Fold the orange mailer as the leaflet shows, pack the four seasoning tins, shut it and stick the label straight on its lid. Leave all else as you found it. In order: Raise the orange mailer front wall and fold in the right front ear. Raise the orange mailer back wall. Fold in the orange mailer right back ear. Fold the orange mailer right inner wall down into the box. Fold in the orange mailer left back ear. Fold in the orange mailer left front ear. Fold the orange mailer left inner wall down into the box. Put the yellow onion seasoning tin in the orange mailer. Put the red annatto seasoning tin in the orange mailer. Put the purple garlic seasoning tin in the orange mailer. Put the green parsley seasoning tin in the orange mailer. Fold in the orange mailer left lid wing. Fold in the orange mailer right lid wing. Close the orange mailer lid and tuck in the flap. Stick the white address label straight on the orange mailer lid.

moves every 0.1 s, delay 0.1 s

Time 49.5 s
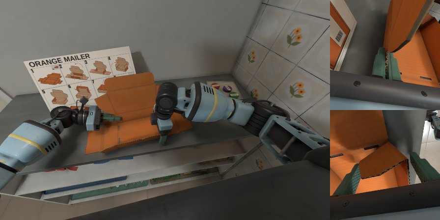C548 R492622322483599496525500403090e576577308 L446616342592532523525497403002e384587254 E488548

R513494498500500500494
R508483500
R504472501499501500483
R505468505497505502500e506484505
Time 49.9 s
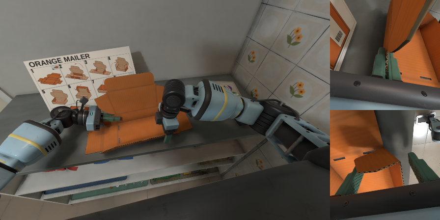C548 R496616320483598496525501403077e580576308 L446616342592532523525497403002e383587254 E488548

R510472511494511504486
R515481516491517506500
R518491519490520508486
R519496519490521508500
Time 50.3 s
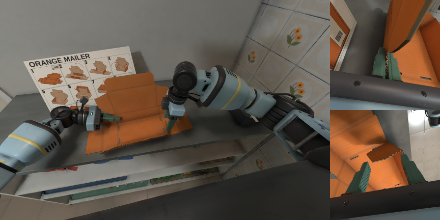C548 R502606327473596490502490401045e588572307 L446616342592532523525497403002e384587253 E488548

R519496520489521508487
R519495521489521508500
R518496521490521508489
R515498521489521508500
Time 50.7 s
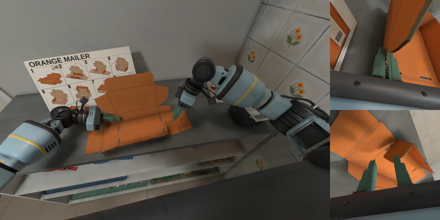C548 R510604335459590486476474406025e595573304 L446616342592532523525497403002e384587253 E488548

R511501523488521507494
R504507524486520506500
R496511525484519506495
R492514526484518505500
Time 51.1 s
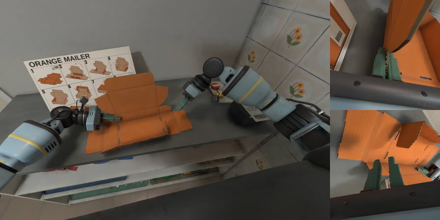C548 R513606345445582483453453425010e599575301 L446616342592532523525497403002e383587254 E488548

R490516527483518505500
R490516527483518505500
R490516527484518504490
R488516526484518505500
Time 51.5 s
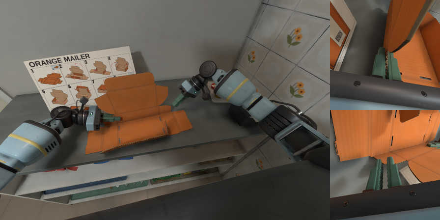C548 R509612357434572479441433455002e590579304 L446616342592532523525497403002e384587253 E488548

R487517522485517505500
R484518508489512505500e487507500
R482517494495507505500e498512494
R485511489500505503500
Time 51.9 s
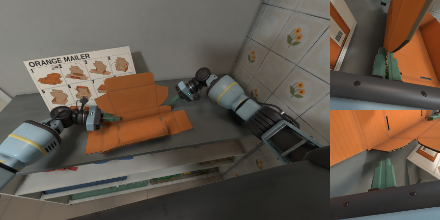C548 R503620363425563480439422483000e580581305 L446616342592532523525497403002e384587253 E488548

R491504489503504501500
R499501487505506501500
R505501483506508501500
R504500480507507499500
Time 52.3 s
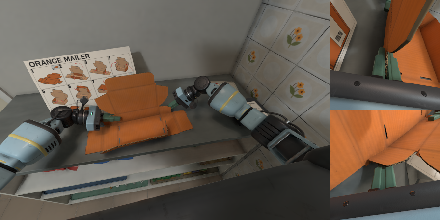C548 R500622357422562490440422484000e586587301 L446616342592532523525497403002e384587254 E488548

R499500479507506496500
R494501479507506493500
R490501481508505490500
R486501484508504488500
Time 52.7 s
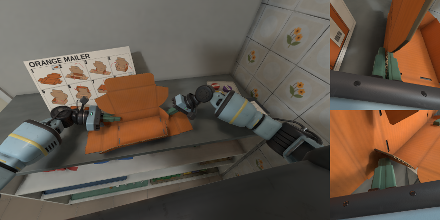C548 R499622348427568506432429482000e597588294 L446616342592532522525497403002e384587254 E488548

R484500487507503488500
R481500492506502489500
R480500496506502490500
R480500500505502493500
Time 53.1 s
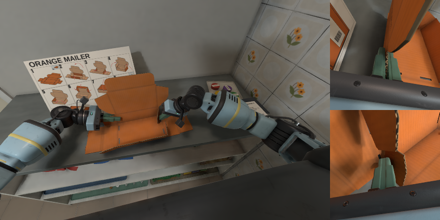C548 R492622344441579517420444478000e593587297 L446616342592532522525497403002e384587254 E488548

R480500504503501495500
R482501508502501496500
R485500510502500496500
R491500507
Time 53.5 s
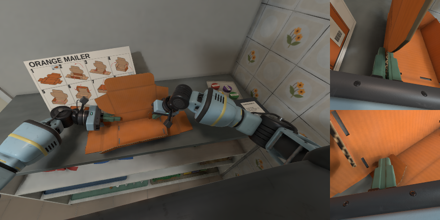C548 R483622346448582522415452477000e583586302 L446616342592532523525497403002e384587254 E488548

R500500502
R519500493501501500500
R536500487503502501500e539499487
R542497498506503500500e541494487
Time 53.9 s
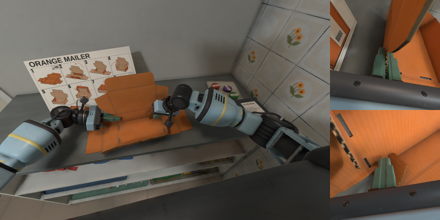C548 R488622344449583524414454477000e584586302 L446616342592532523525497403002e384587253 E488548

R537495512508504499500
R521496512
R507500504501501499500
R500500501
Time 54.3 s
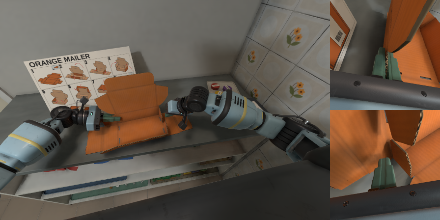C548 R500621347450581532413456477000e597584297 L446616342592533523525497403002e383587254 E488548

hold
hold
hold
hold
R512500497490506503514 L500502499
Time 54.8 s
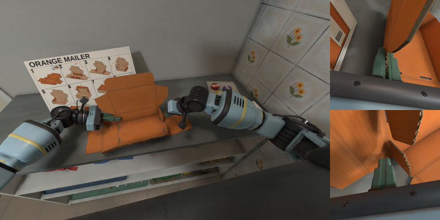C548 R500621347451581532413456477000e597584297 L446616342592533523525497403002e383587254 E488548

R524499493479512505528 L501502499
R529499491476514506500
R528498491476514507529
R528498491475514507500
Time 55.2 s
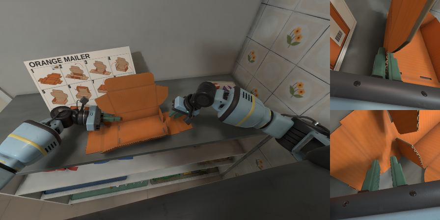C548 R508620345450584520414448501027e602583295 L446616342592533523526497403002e383587253 E488548

R527497492475514506515
R527497492475514506500
R526497492476514506515
R525497492476516506500
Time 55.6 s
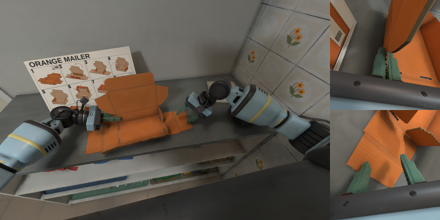C548 R522619340442581497426449544064e611581289 L446616342592533523526497403002e383587253 E488548

R523498492477517505517e516494489
R519500492478518503500
R517501491479520502518
R515502491480520501500 L500501500501500499500
